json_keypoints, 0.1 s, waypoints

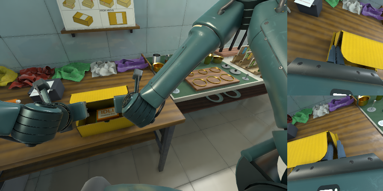R 467 -93 126, 84 -6 -53, -9 -100 -3, 14. L 464 101 122, 76 -3 -64, -1 -100 3, 2. Base. Camera 110 -28 438, 72 -25 -64, -33 -95 0
{"right": {"points": [366.0, -85.5, 189.8, 468.8, -76.4, 126.2, 465.6, -109.8, 125.2]}, "left": {"points": [372.6, 104.7, 199.0, 464.1, 90.1, 122.0, 464.4, 111.6, 121.3]}, "base": [0.0, 0.0, 0.000]}

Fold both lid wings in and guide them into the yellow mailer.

{"right": {"points": [366.7, -84.9, 190.9, 469.1, -75.3, 126.7, 465.7, -110.3, 125.6]}, "left": {"points": [372.3, 105.5, 197.2, 463.7, 91.4, 120.0, 464.0, 111.3, 119.3]}, "base": [0.3, 0.1, 0.000]}
